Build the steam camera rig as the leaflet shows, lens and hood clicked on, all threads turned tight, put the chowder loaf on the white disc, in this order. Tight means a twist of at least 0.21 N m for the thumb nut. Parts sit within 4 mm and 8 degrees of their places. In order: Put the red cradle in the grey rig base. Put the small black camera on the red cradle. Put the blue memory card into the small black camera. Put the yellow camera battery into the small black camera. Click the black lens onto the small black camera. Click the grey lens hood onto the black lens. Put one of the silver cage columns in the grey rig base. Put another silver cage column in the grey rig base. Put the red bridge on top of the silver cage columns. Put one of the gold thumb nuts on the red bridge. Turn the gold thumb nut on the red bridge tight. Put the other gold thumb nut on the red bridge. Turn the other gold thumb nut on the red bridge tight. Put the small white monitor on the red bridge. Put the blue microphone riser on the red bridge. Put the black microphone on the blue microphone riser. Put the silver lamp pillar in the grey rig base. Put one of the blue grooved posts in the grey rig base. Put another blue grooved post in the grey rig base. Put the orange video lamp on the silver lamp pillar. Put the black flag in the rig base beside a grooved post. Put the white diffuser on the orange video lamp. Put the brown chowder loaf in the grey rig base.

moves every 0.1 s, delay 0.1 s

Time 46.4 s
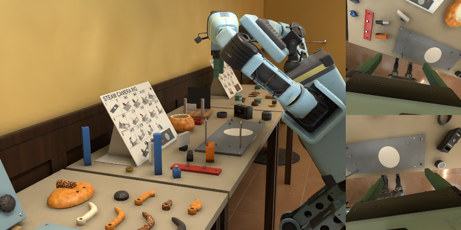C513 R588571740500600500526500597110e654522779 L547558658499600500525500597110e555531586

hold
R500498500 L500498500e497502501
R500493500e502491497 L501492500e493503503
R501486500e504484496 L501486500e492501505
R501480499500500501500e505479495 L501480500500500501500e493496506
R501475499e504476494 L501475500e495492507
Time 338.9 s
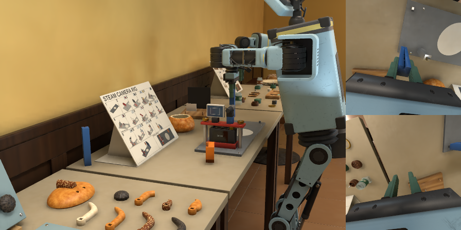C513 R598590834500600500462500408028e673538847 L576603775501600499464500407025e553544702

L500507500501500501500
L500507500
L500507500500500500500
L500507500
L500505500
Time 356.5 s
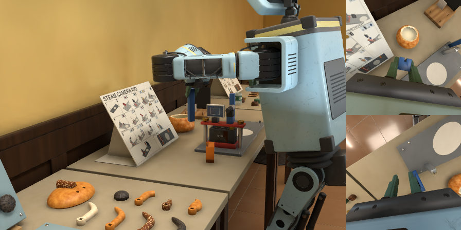C513 R604590772500600500440500420028e681538767 L518586699478582553593501538025e495544601

hold
B500499500
B499496501
B498493503
B497490505
B496486506
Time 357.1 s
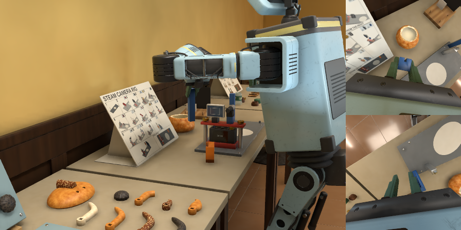C513 R604590774500600500441500419028e682538769 L519586699478582553592501538025e497544601

B495483507
B494480508
B494477509
B493474510
B492471511
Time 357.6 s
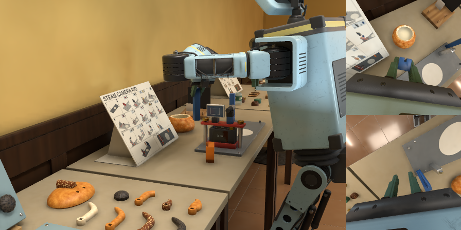C513 R609590780500600500443500418028e687538778 L526586703476582553591501541025e508544605

B491469512
B491467513
B491465514
B490464515
B490463515
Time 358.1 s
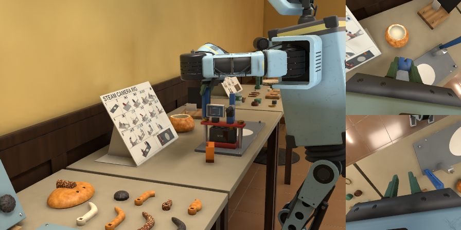C513 R616590791500600500447500415028e694538794 L537586710473582551589501545025e525544611

B490462515
B489461516
B489461516
B490462515
B490462515
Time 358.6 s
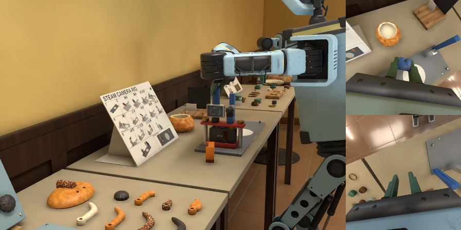C513 R625590804500600500453500412028e702538811 L550586719470582550586501551025e543544619

B490463515
B490464515
B490466514
B491467513
B492469512
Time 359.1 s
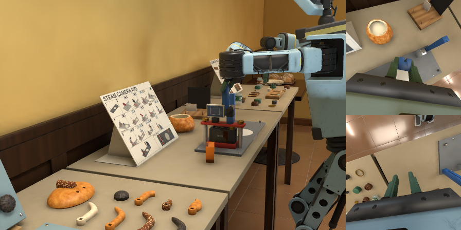C513 R631590816500600500457500410028e707538825 L561586727468582548584501555025e557544626

B492471511
B492474510
B493477510
B495480509
B496483507
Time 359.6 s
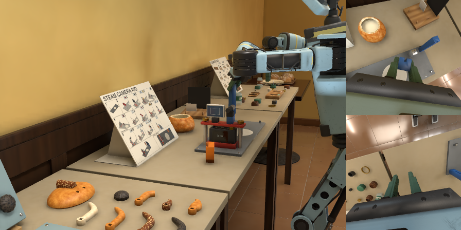C513 R636590827500600500461500408028e712538840 L570586734466582546581501559025e572544634

B496487505
B497490504
B498493503
hold
hold
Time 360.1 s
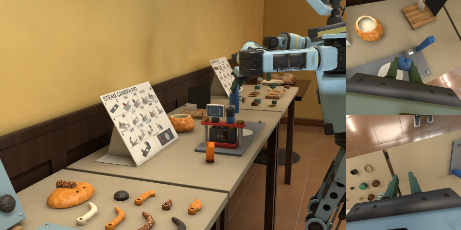C513 R637590831500600500463500407028e713538845 L573586737465582546580501560025e576544637

hold
hold
hold
L504500503500499500500
L507502505500497500500
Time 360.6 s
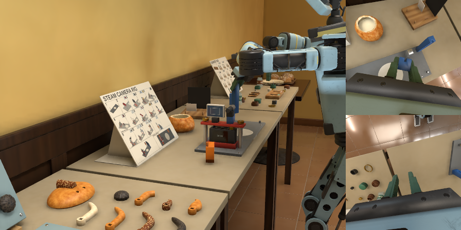C513 R637590830500600500463500407028e713538845 L573586737465582546580501560025e576544637

L514504509500494500500
L521505513500491500500
L529507519500488500500
L535509524500485500500
L539511526500483500500e510506561
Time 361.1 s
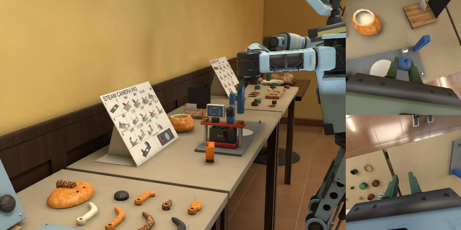C513 R637590830500600500463500407028e713538845 L582588743459582541571500570025e575546650

L540511527500482500500e516507562
L540510526500483499500e521509560
L538510524501484499500
L530511519501487500500
L522511514500491500500e518501529
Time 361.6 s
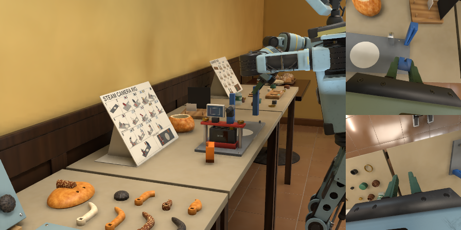C513 R637590831500600500463500407028e713538845 L605595759448582525543500590025e587552686

L512511507500496500500e510494516
L504509502e503494505
L500506500e500498501
hold
hold
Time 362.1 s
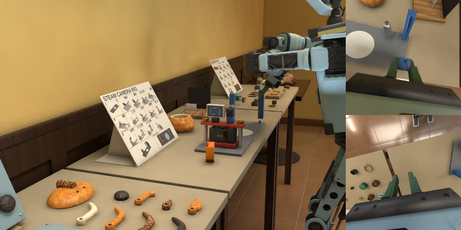C513 R637590830500600500463500407028e713538845 L609599762446581522538499593025e590550691

hold
hold
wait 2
L499503500500498500500
L498506500499497500500
L499507500
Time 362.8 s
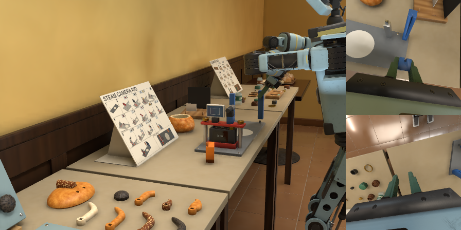C513 R637590830500600500463500407028e713538845 L609601762446581520535500594025e590551691

L500506501
L500507501
L500507500
L501507499
L501506499
